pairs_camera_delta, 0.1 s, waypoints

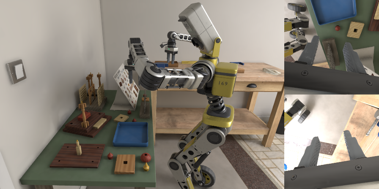R 234 -271 1479, 0 92 39, -51 -34 79, 46. L -38 -70 1005, 0 92 38, -88 -18 44, 48. Base. Camera 633, 0 -92 -39

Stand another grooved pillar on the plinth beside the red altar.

R: position x=-1 y=+0 z=+0 rotation rx=+0.0 ry=+0.6 rz=-0.1 | L: position x=+0 y=-1 z=+1 | base forward=+62 left=-5 turn_left=-9.8
